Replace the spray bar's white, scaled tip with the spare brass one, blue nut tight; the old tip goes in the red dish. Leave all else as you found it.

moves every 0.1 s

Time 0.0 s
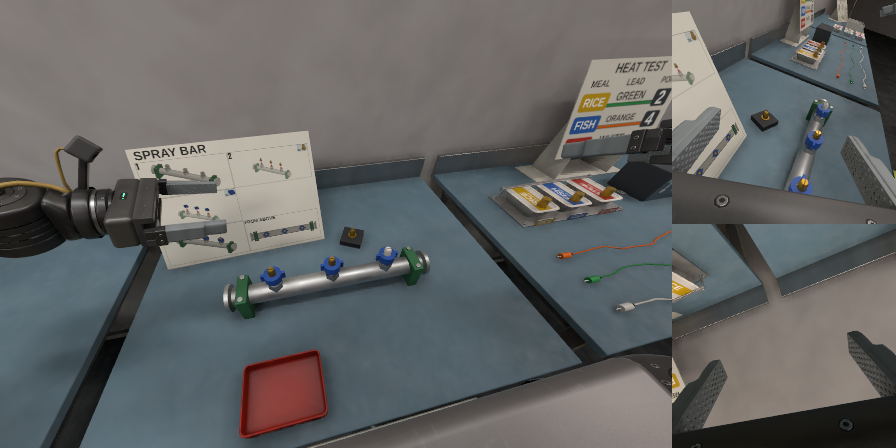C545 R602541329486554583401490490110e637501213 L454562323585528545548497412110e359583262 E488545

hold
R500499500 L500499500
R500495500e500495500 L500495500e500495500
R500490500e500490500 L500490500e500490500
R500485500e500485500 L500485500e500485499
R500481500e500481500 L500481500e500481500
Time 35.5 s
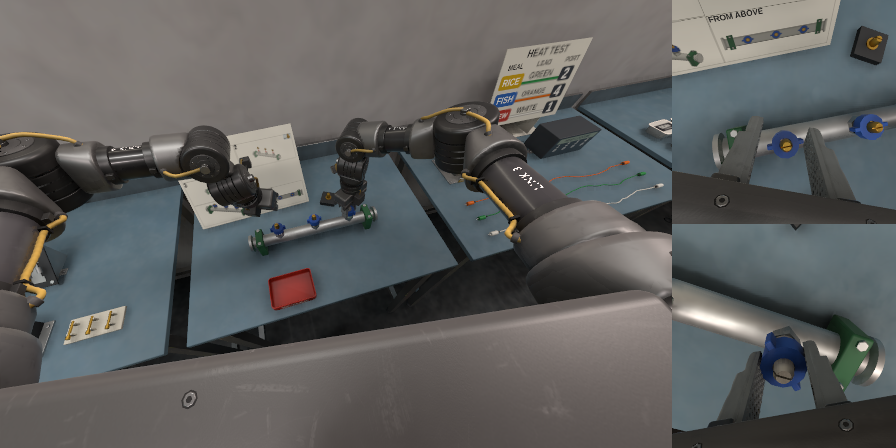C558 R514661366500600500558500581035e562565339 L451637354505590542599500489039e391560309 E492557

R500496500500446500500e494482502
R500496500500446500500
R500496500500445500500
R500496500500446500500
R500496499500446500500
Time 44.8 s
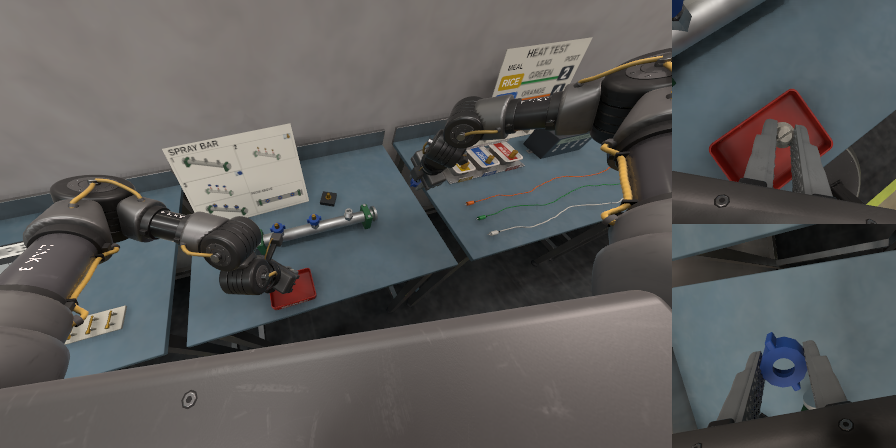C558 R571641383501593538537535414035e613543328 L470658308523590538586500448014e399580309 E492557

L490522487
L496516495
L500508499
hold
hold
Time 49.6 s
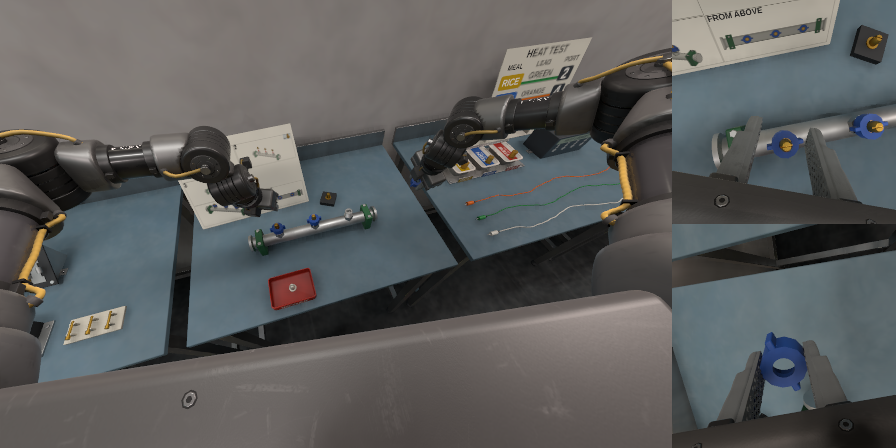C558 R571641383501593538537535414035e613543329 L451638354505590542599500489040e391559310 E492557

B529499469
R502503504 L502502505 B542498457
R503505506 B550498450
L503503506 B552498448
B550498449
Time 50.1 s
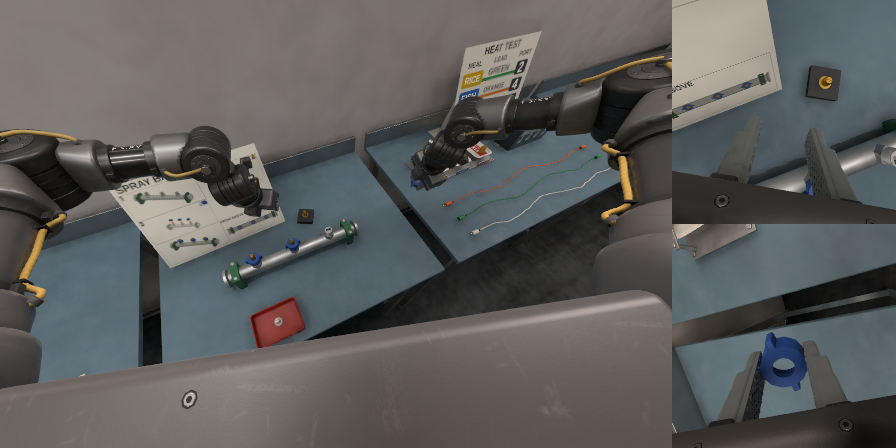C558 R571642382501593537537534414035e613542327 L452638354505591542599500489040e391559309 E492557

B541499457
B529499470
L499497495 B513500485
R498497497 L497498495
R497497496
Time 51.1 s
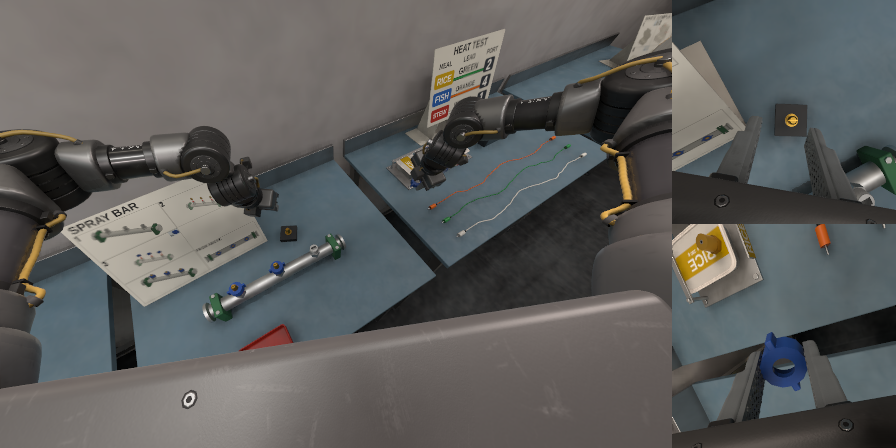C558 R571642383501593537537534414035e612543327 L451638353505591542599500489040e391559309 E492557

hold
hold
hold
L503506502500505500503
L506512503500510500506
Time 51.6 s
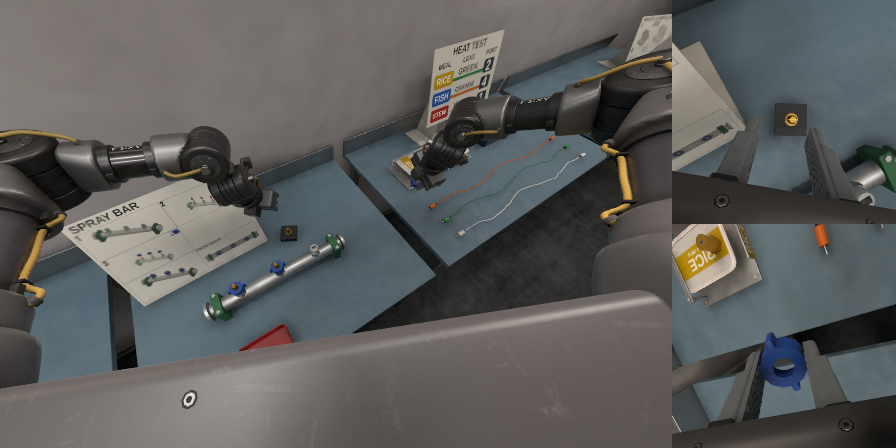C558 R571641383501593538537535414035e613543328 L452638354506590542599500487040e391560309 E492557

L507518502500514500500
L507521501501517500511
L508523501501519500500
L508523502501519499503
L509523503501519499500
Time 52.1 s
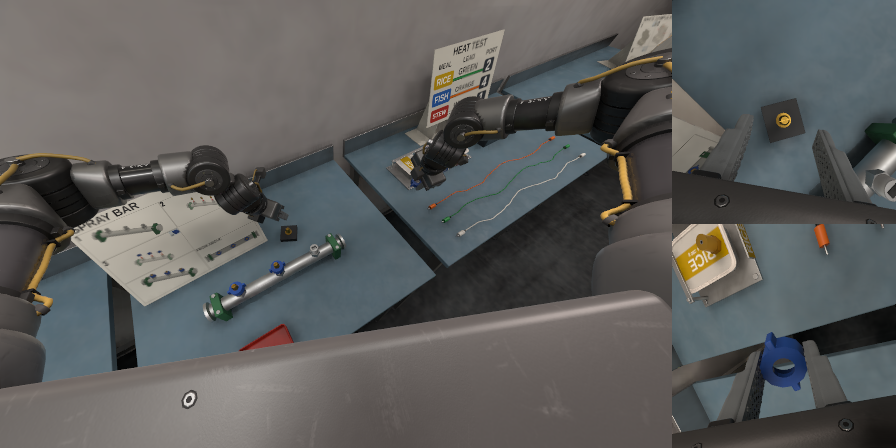C558 R571641383501593538537535414035e613543328 L456649355518590539591500458055e388568307 E492557

L509525502501518500500
L508530501500516500500
L506533501500512499500
L503528500500507499500
L501519500
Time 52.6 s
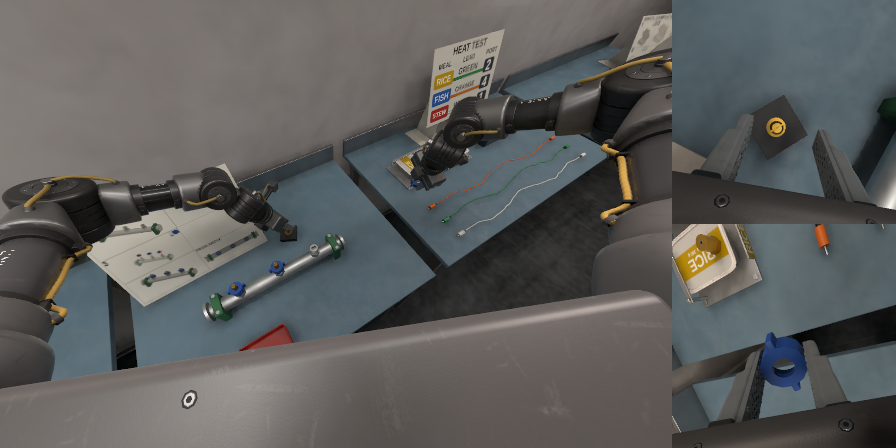C558 R571641383501593538537535414035e613543328 L459664356528590533578500437055e390577305 E492557

L500509500
hold
hold
L499507502
L499514504501500501493
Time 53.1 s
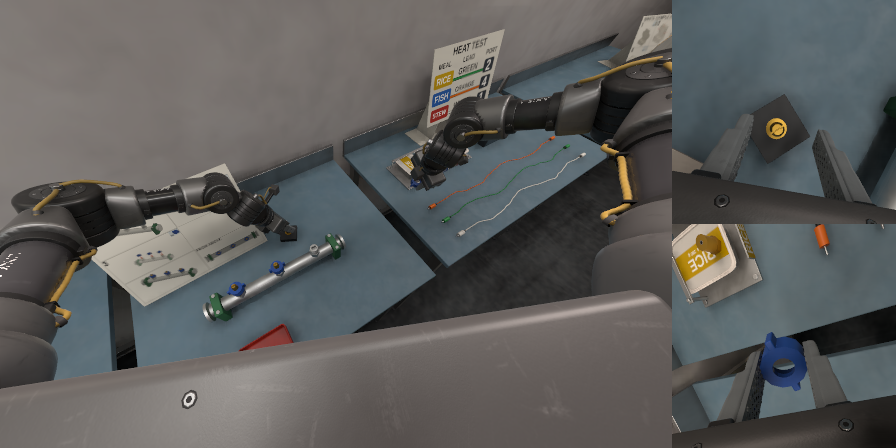C558 R571641383501593538537535414035e613543328 L459668357528590534577500437055e390579304 E492557

L499518503
L500518501501500500489
L500516500
L500513500
L500507500500500500500
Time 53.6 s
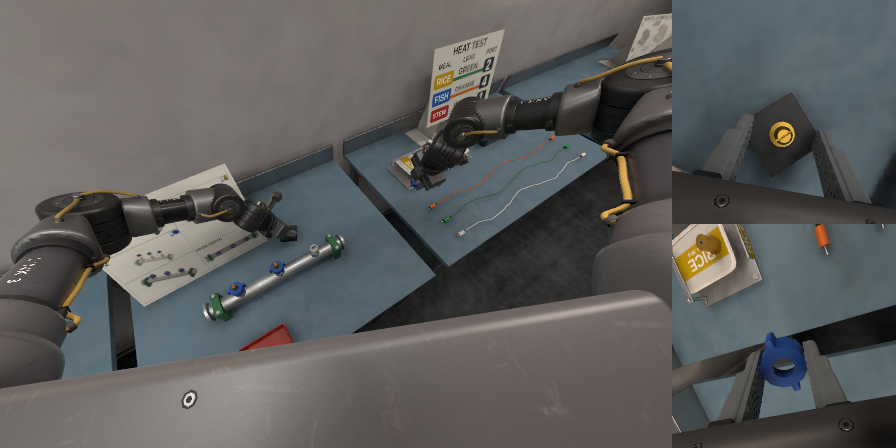C558 R571641383501593538537535414035e613543328 L459676357528590534577501436048e393585303 E492557

hold
hold
hold
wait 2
L500500499500500500460
L500500499500500500460
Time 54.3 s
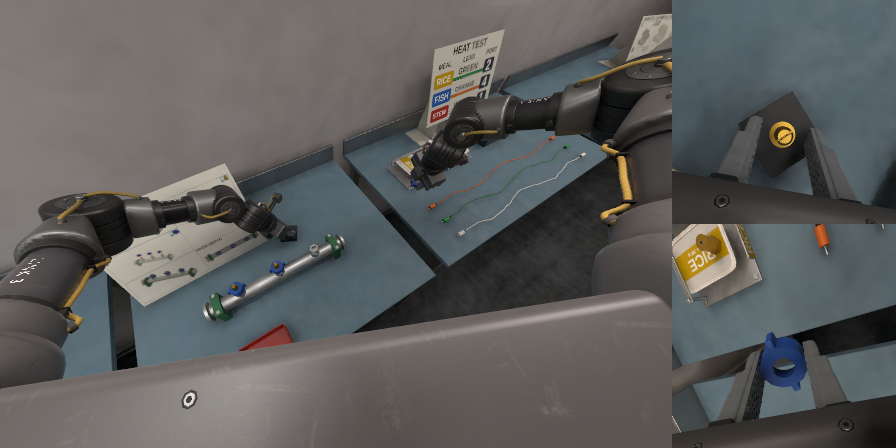C558 R571641383501593538537535414035e613543328 L459677357528590534577501437033e393585303 E492557

L500500500500500500460
hold
L500500500
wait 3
L500493500
L500486500
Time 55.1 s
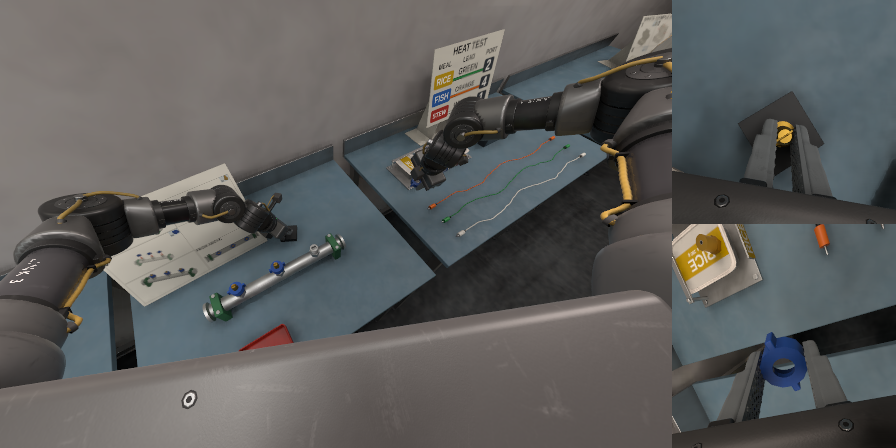C558 R571641383501593538537535414035e613543328 L459676357528590534577501437014e393585303 E492557

L500481500
L501480498e496485504
L504476493500497500500
L510471486500494500500
L518470475500490500500
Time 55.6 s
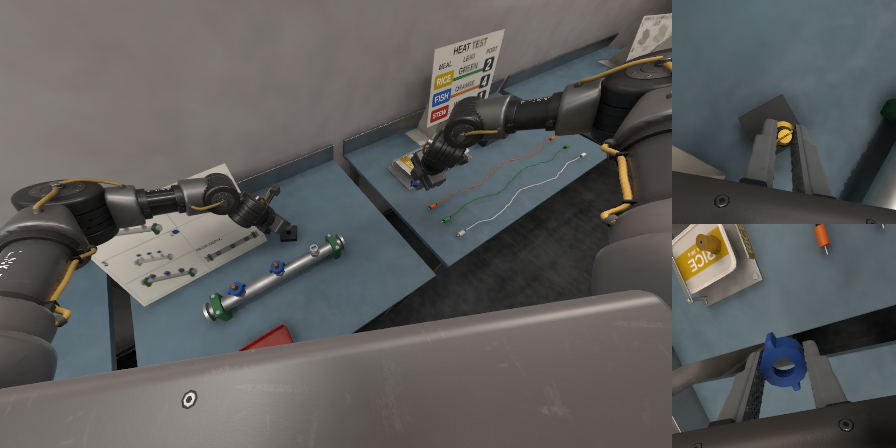C558 R571641383501593538537534414035e613543328 L461664354526590536580501440014e390577305 E492557

L525473466499487500500
L529474461499485500500
L530474460499484500500
L531474460500484501500e553476530
L530475462500485501500e570457534
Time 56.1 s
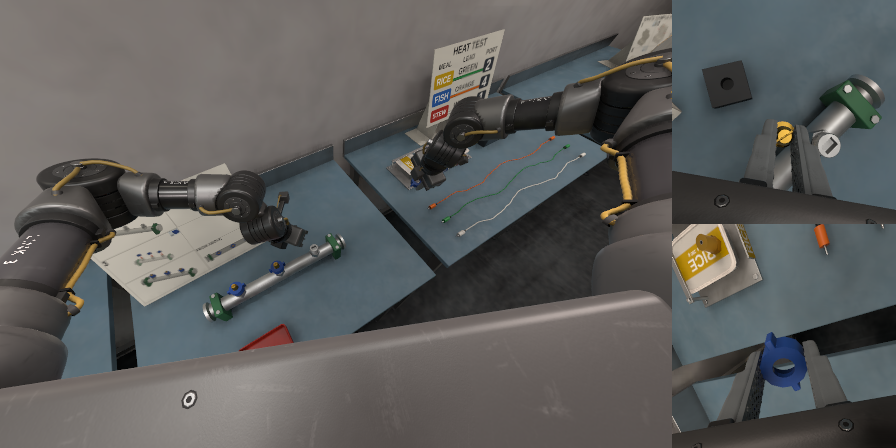C558 R571641383501593538537534414035e613543328 L475650335517590541593500463014e404572314 E492557

L526484465500486501500e576455529
L521495471499488501500e573462517
L513506481499492501500e553476509
L504512492e527491502
L499510497500499500500e510499501
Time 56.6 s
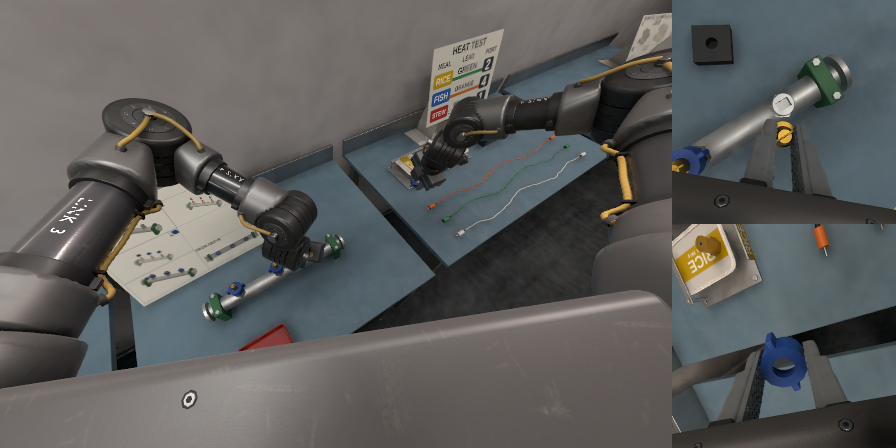C558 R570641383501593538537535414035e612543328 L484648323509590543598501479014e432556322 E492557

L498504500
hold
hold
hold
hold
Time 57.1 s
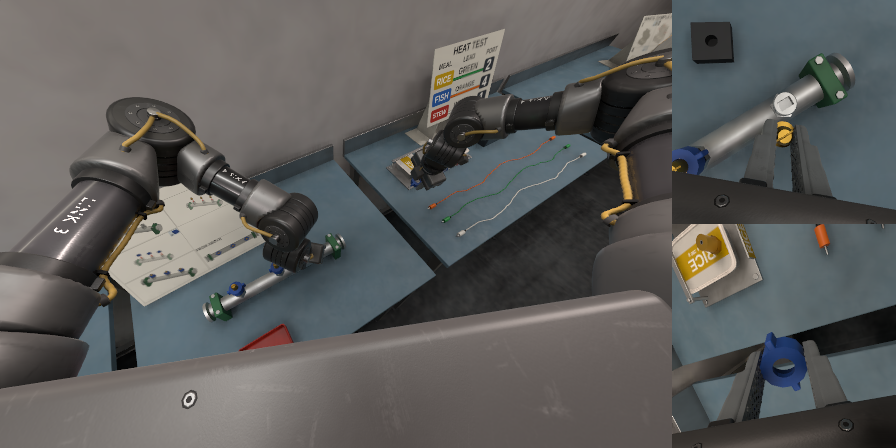C558 R571641383501593538537535414035e613542328 L484649323509590543598500479014e434556322 E492557

L501501507
L502503514
L503504517500499500500
L504506517500499500500
L503508512
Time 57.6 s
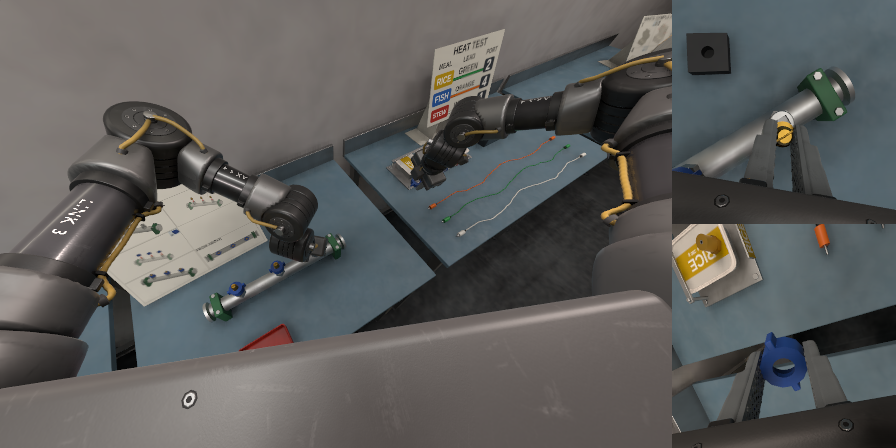C558 R571641383501593538537535414035e613542328 L485651329508590543598501480014e432558322 E492557

L502510505
L500509501
L500508500
L500507500
L500507499
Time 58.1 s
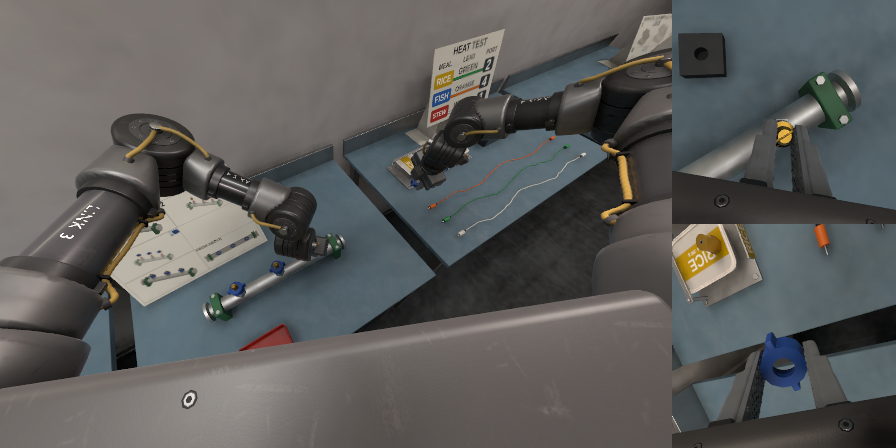C558 R571641383501593538537535414035e613542328 L486656331508590543598501480014e431562321 E492557

L500504499
hold
hold
L500502499499500500520
hold
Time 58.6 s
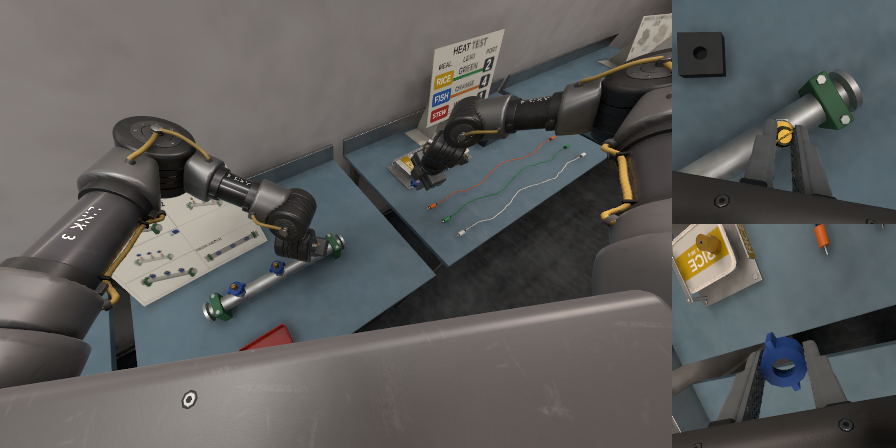C558 R571641383501593538537535414035e613543328 L486656331508590543598501480018e431562321 E492557

hold
L500501500
hold
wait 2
L500492500
L499483500
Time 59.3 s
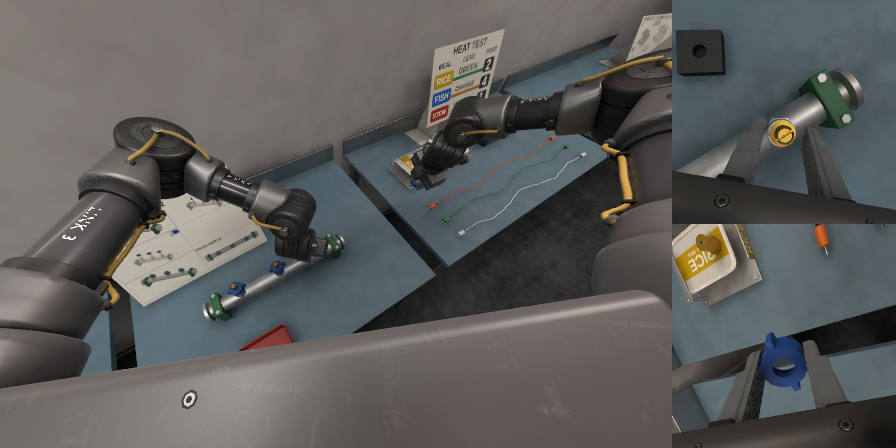C558 R571641383501593538537535414035e613542328 L486656331508590543598500480034e431562321 E492557

L496475503
L490473507500499500500
L478477514500498500500e476475499
L467483521500497500500
L460487526500497500500
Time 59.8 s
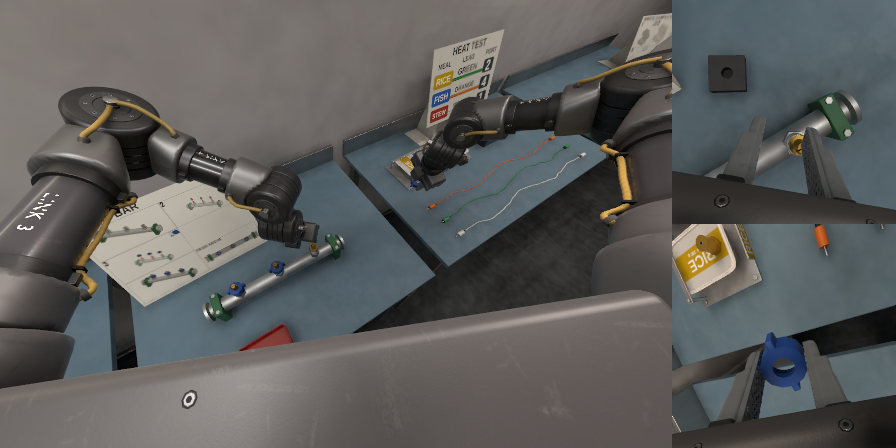C558 R570642383501593538537535414035e612543328 L477645336507590543598501482034e421551321 E492557

L459489527499497500500
L460489526499497500500
L462490525500497500500
L467492521500497500500
L473493518
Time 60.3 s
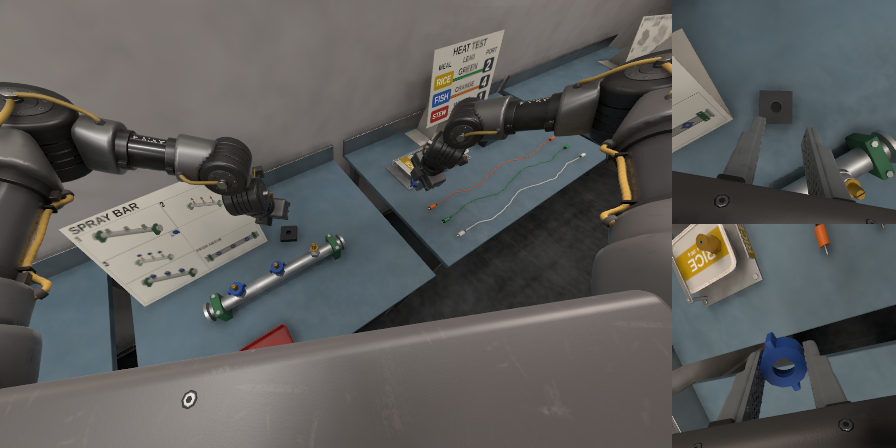C558 R571642383501593538537535414035e613543328 L458640349505590543599500488034e400547315 E492557

L480495513500498500500
R498500499 L486496510
R490500494499498499500 L493498505
R481500487497495499500
R471499481496493498500
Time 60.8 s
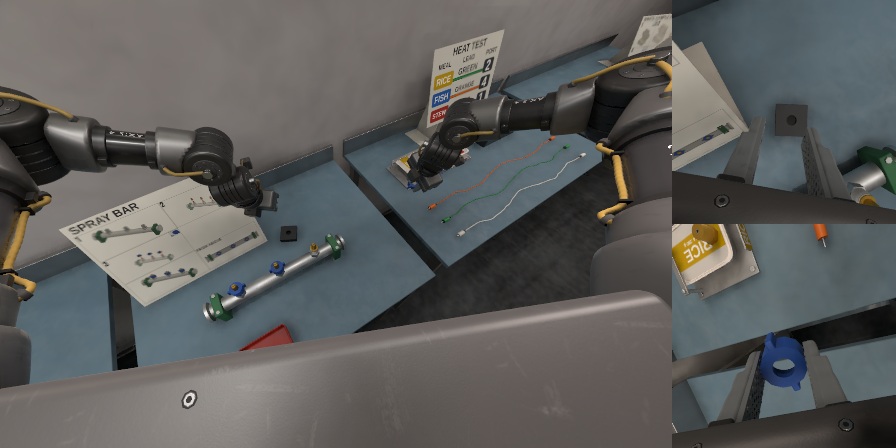C558 R567642380501593536540533414035e610543329 L451638354504590543599500490034e395546312 E492557

R463499477495492498500
R457499474494491497500 L499500500
R454500472494490497500
R452500471494489498500
R452500470494489498500
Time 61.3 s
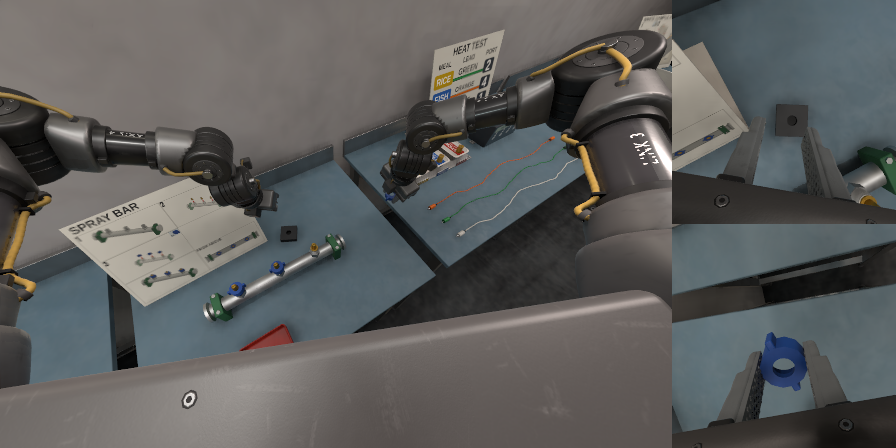C558 R545641367499596527556523420035e595541336 L451638354504590543599500490034e395546312 E492557

R453499470493489498500e457495510
R453499470493489498500
R452498470494489498500
R452499470494489498500
R452499470494489498500
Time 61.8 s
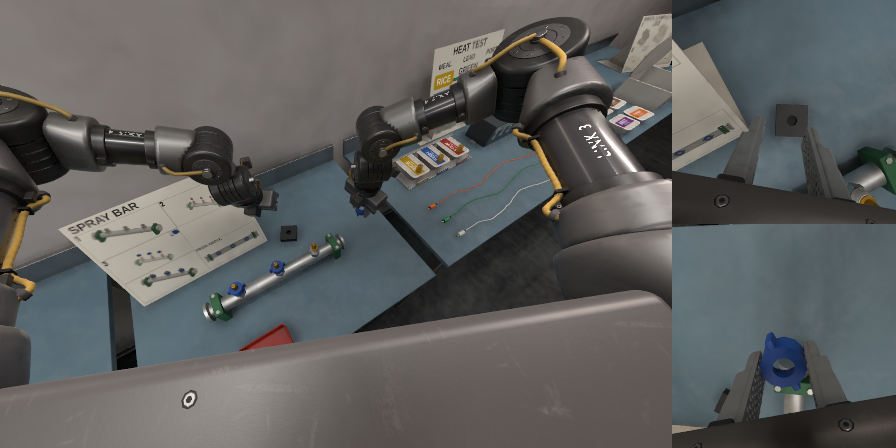C558 R520641351499599516571512431035e572539340 L451638354504590543599500490034e395546312 E492557

R453499470494489498500
R453499470494489499500
R453499470493489499500
R454501471494489499500
R456505473494490500500
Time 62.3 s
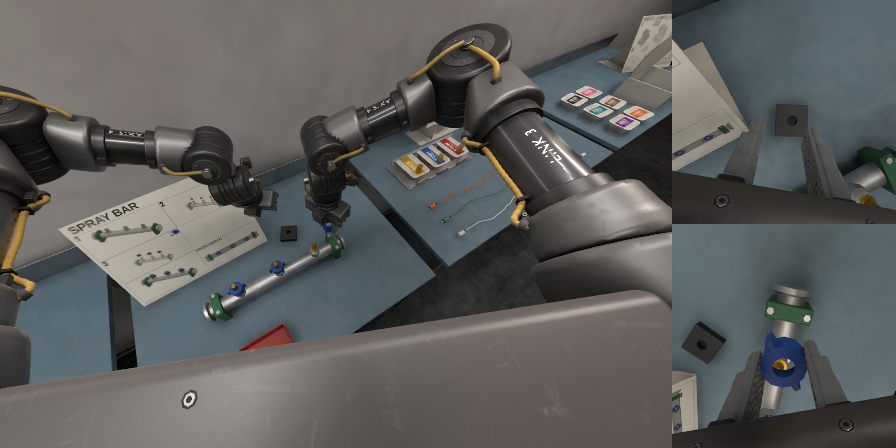C558 R495640336500600504584502446035e548541338 L451638354504590543599500490034e395546312 E492557

R468516480496493500500
R481525488498496500500
R492525495499498500500
R499518499
R501509500
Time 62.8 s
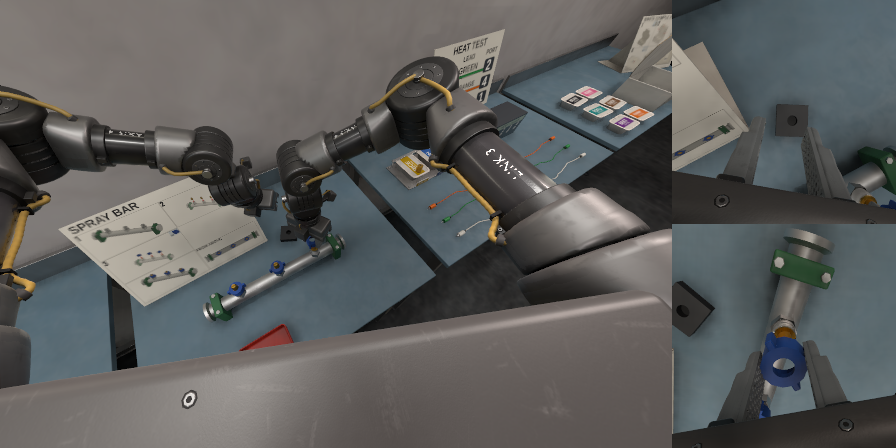C558 R485650330500600500588500452035e537549336 L451638354504590543599500490034e395546312 E492557

hold
R500500500
hold
R500501500
R501507500
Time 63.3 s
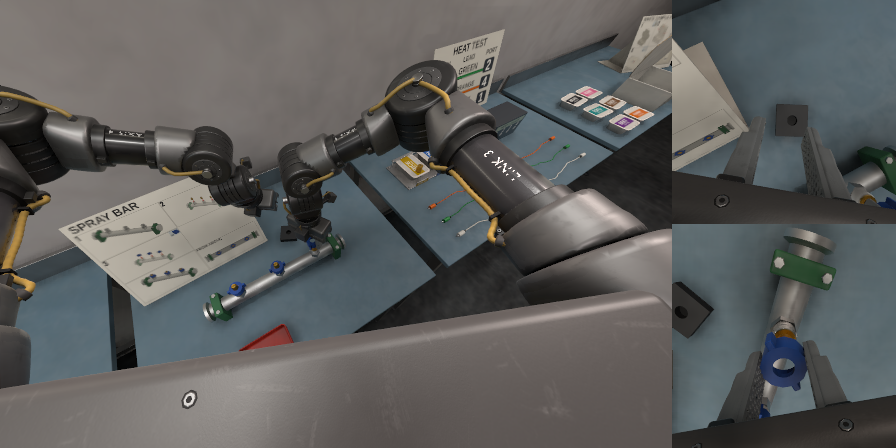C558 R485651330500600500588500452035e537550336 L451638354504590543599500490034e395546312 E492557

R501513500
R501516500
R500515500
R500512500
R500509500
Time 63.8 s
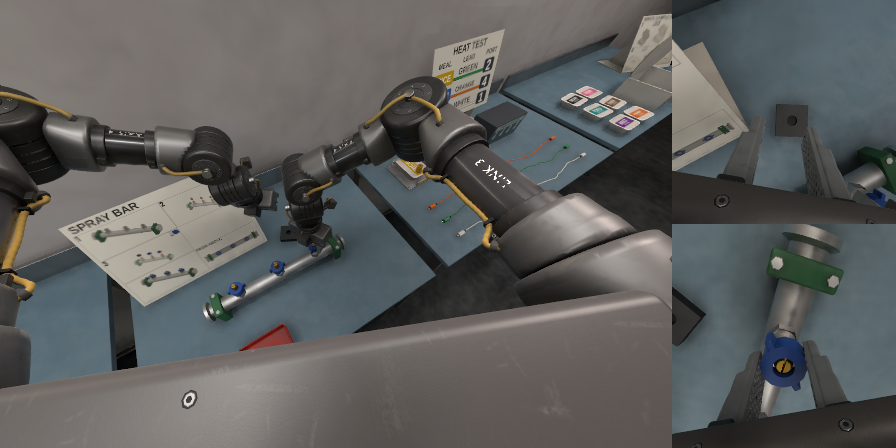C558 R486658330500600500588500452035e536556335 L451638354504590543599500490034e395546312 E492557

R500508500
R500507499500501501500
R500505500500507501500
R500503500500517500500
R500504500500533500500
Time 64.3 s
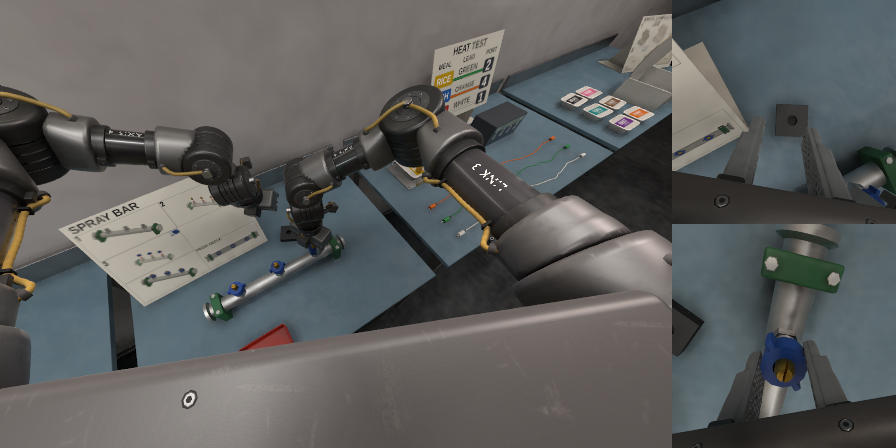C558 R485661330500600500582500442035e536558335 L451638354504590543599500490034e395546312 E492557

R501504500500546500500 L500500500
R501504499500553500500
R501504499500555500500
R501503499500555500500
R501503499500555500500e506513499
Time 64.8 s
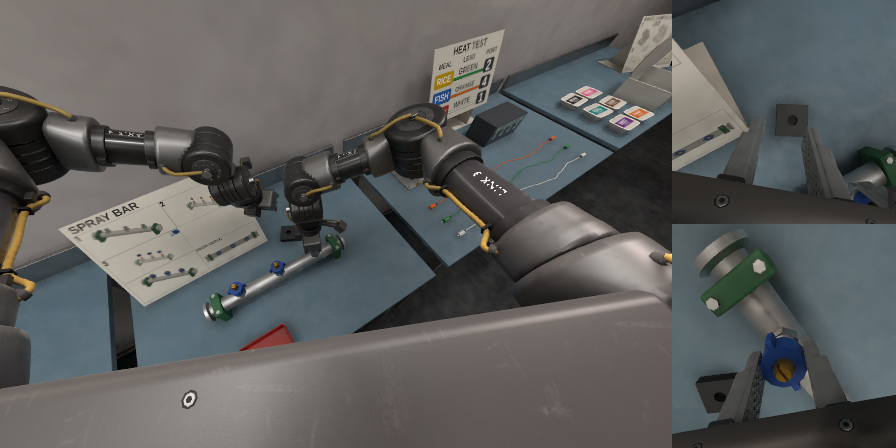C558 R485661330500600500506500400035e540566335 L451638354504590543599500490034e395546312 E492557

R501503499500555500500e502507499
R501503499500555500500e500504499
R501503499500555501500e500503500
R501503499500555501500e500504500
R501503498500554500500e501501500
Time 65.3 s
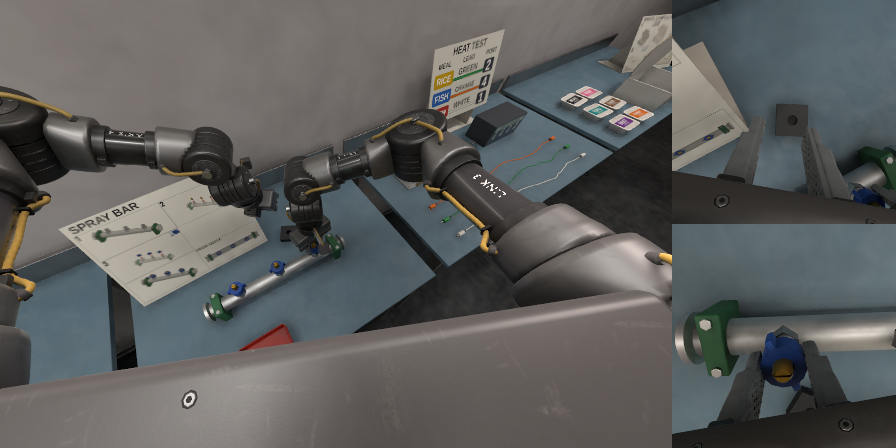C558 R485661330500600500420500441035e540567335 L451638354504590543599500490034e395546312 E492557

R501503498500554501500e501503500
R500503498500555501500e500502500
R500503498500555500500e499504499
R500503498500555501500e501501500
R500503498500555501500e502503500
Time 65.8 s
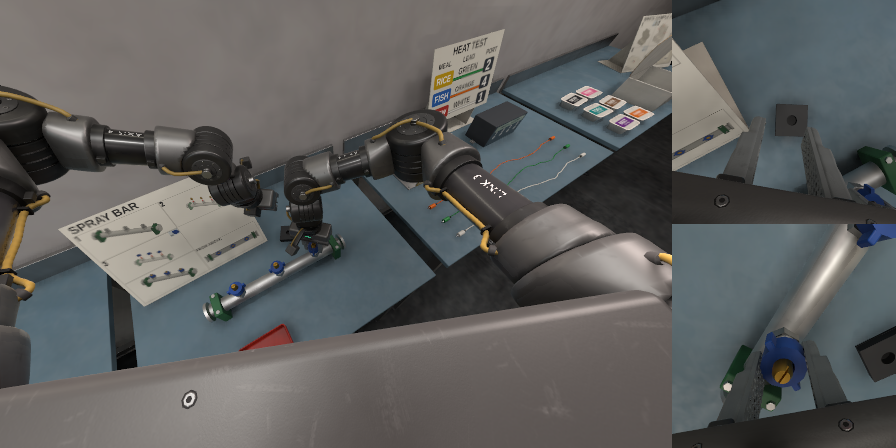C558 R485661330500600500406500534035e540567335 L451637354504590543599500490034e395546312 E492557

R500503498500555500500e501501500
R500503498500554501500e501503500
R500503498500554501500e501501500
R500503498500555501500e501502500
R499503499500555501500e499504499
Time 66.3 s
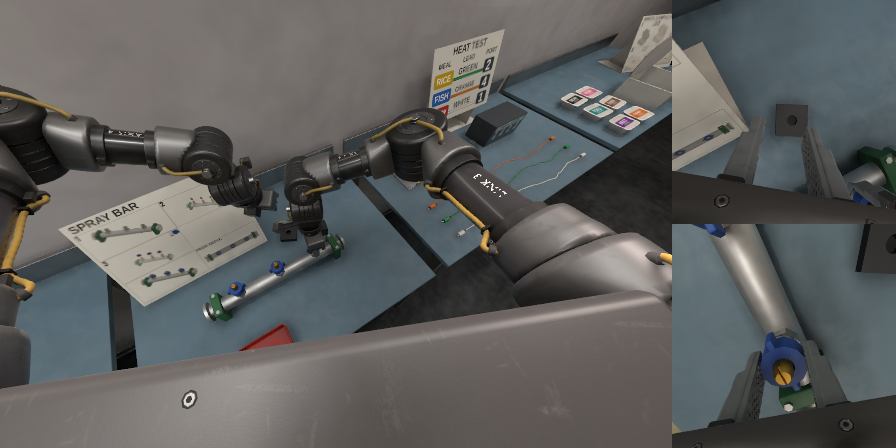C558 R486661330500600500475500597035e540567335 L451637354504590543599500490034e395546312 E492557

R499503499500555501500e500505499
R499502499500555501500e500502500
R499502499500555500500e500501500
R499502499500555500500
R499502499500552501500
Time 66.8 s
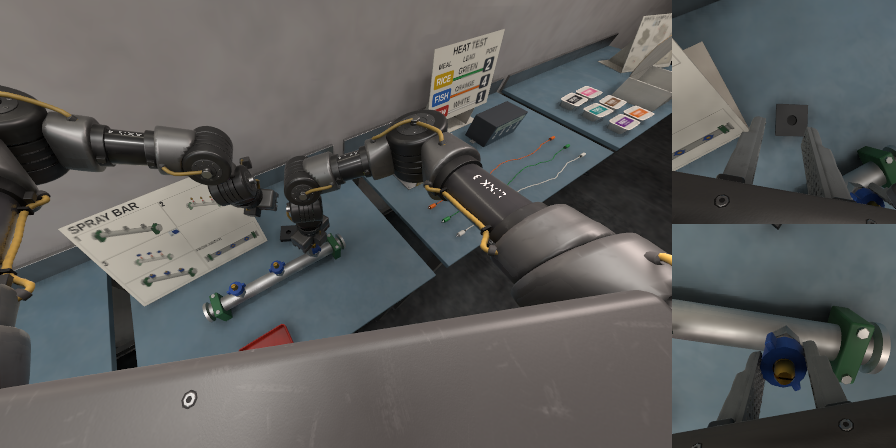C558 R486661330500600500567500574035e541568335 L451637354504590543599500490034e395546312 E492557

R500502499500533501500
hold
hold
hold
R500502500500500500523
hold
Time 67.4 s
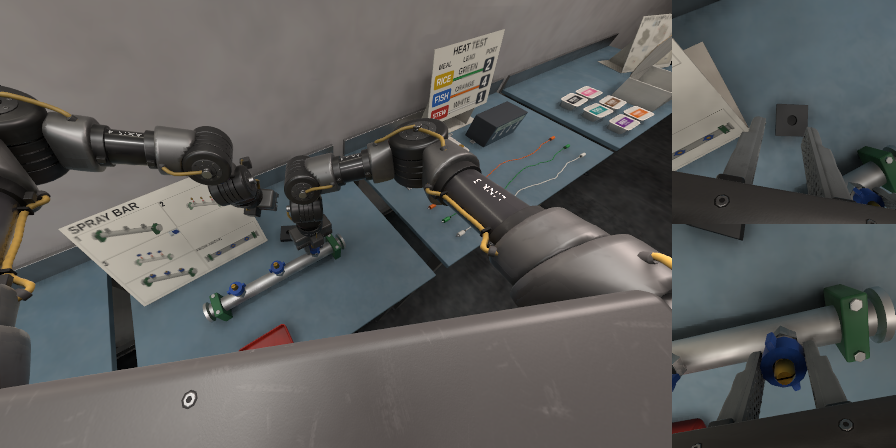C558 R486661330500600500585500552035e541571335 L451637354504590543599500490034e395546312 E492557

hold
hold
hold
hold
R500500499500489500500
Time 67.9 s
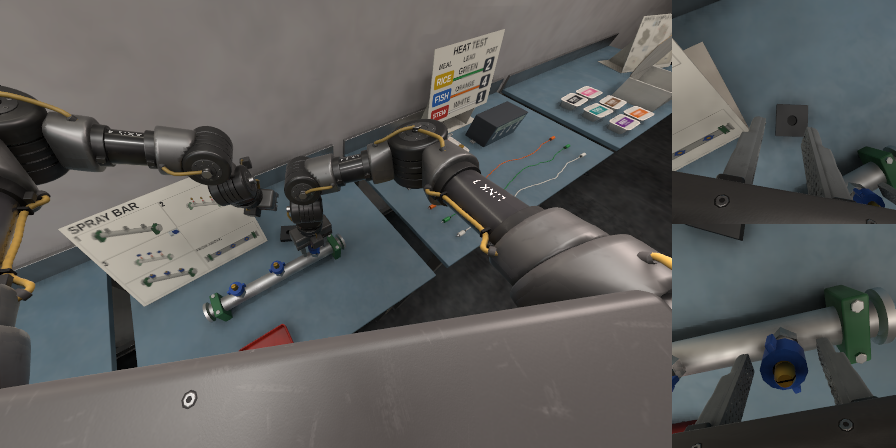C558 R486662330500600500585500552058e542571334 L451637354504590543599500490034e395546312 E492557

R500500499501467500500e497490501
R500500500501451500500
R500499500500445500500
R500500500499444500500e493485501
R500499500500445500500
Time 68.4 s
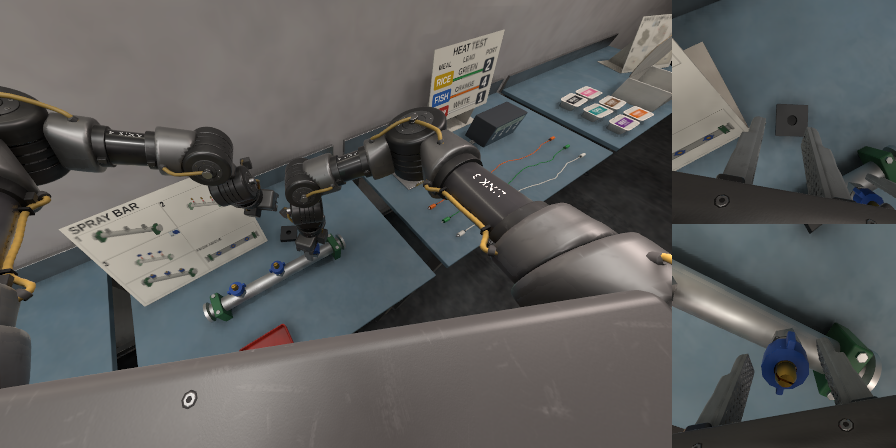C558 R486662330500600500522500598058e539565335 L451638354504590543599500490034e395546312 E492557

R500500500500445500500
R500500499500445500500
R500499500500444500500e491482499
R500500500500445500500
R500500501501445500500
